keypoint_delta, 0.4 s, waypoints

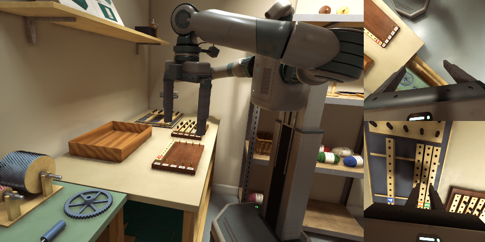R -82 372 1591, 0 100 0, 97 0 -23, 31. L 12 163 574, 0 100 0, 64 0 -77, 128. Base. Camera 1229, 1 26 97, 100 -5 0

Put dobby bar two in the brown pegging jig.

R547521496407457524397500526 L500500500 B500500500
